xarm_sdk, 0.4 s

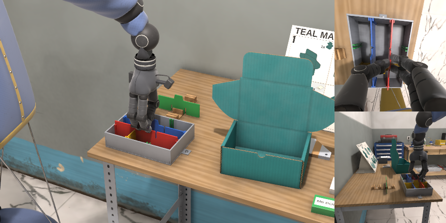R 638 -18 80, -1 -8 -100, -16 -98 8, 0, tips 0 -11 176, 15 9 177, -15 9 178. Camera 1142 -1302 924, -28 82 -50, 95 31 -2
arm.set_servo_cartesian([638.0, -17.6, 79.8, 175.5, -0.1, -9.2])
arm.set_gripper_position(0)
arm.move_thumb(0.0, -10.9, 175.7)
arm.move_index(15.2, 8.8, 177.4)
arm.move_middle(-15.2, 8.7, 177.7)

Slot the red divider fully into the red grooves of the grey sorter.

arm.set_servo_cartesian([637.9, -17.3, 68.9, 175.6, -0.1, -9.2])
arm.move_thumb(0.0, 6.4, 167.2)
arm.move_index(15.2, -3.3, 172.0)
arm.move_middle(-15.2, -4.7, 171.4)
